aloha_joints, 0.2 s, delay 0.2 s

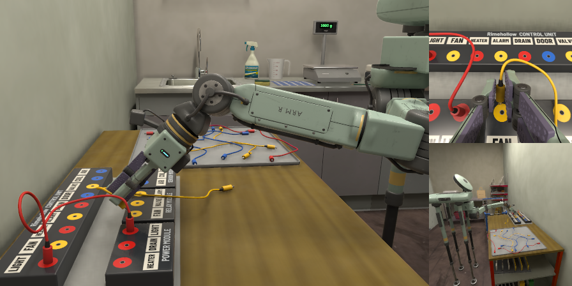R joints -74 90 79 94 106 59 -23, 878 246 87, 70 0 -71, 0 -100 0, 13. Torso joints 611. Base. Camera 768 894 357, -9 -96 -27, -100 9 0
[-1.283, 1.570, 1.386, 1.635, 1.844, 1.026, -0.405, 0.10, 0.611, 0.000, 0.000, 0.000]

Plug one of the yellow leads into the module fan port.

[-1.294, 1.566, 1.388, 1.655, 1.852, 1.024, -0.416, 0.10, 0.611, 0.000, 0.000, 0.000]
